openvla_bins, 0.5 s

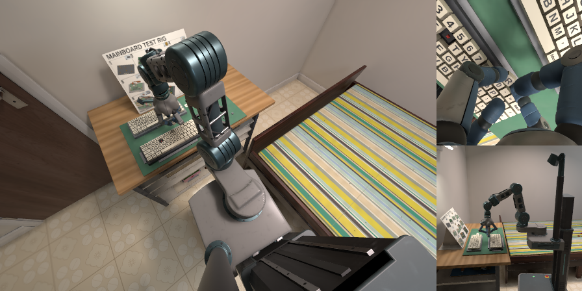R -223 -120 744, 0 49 87, 65 -66 37, 13, tips 0 -16 158, 21 0 125, 0 16 158, -21 0 125. Base. Head -26 60. Camera 656, 0 -50 -87

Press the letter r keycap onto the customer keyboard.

94 188 101 128 150 165 20 128 128 128 128 128 128 128 128 128 128 128 128 128 128 128 128 128
